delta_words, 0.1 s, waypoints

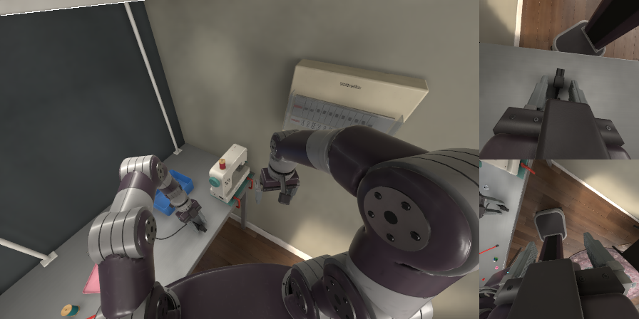R 110 497 307, 0 100 0, 99 0 13, 94. L -183 802 345, 41 87 -30, -58 -1 -82, 44. Base. Camera 825, 0 72 69, 100 0 0

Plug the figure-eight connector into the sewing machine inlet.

R near 1 L down 5 B500500500
